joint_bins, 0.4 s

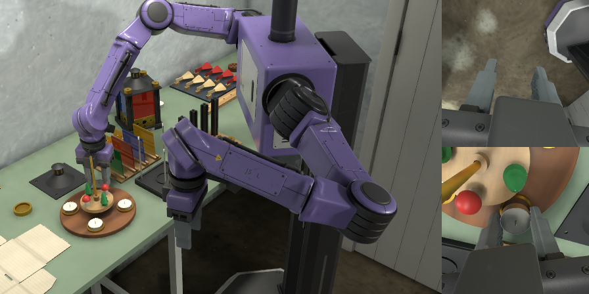R joints 107 -1 34 74 -32 -55 -10, 543 -49 56, 0 0 -100, 95 -30 0, 37. L joints 122 107 74 129 -35 -137 50, 330 430 270, 0 0 -100, -43 -90 0, 46. Torso joints 799. Base. Camera 400 1203 986, -14 -82 -55, -99 15 2

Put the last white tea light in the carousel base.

124 127 127 124 127 129 127 95 128 128 128 128 128 128 128 124 128 128 128 128
